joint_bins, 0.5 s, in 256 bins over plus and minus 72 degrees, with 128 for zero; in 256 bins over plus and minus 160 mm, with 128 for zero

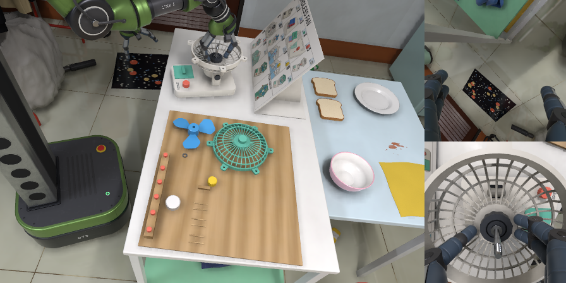R joints -18 19 74 -14 -57 -157, 628 -71 931, -3 0 -100, -100 3 3, 52, tips 0 -35 146, 12 34 147, -12 34 146. L joints 14 0 62 0 -80 1, 420 308 719, 37 11 -92, -89 -25 -39, 126, tips 0 75 145, 12 -74 147, -12 -74 147. Torso joints 776. Base. Camera 258 -885 1578, 28 55 -79, 94 -32 11

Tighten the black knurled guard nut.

123 132 122 100 112 180 53 128 138 126 128 121 127 128 121 127 128 128 128 128 128 128 255 128 128 128 128 128 128 128 128 128 128 128 128 128
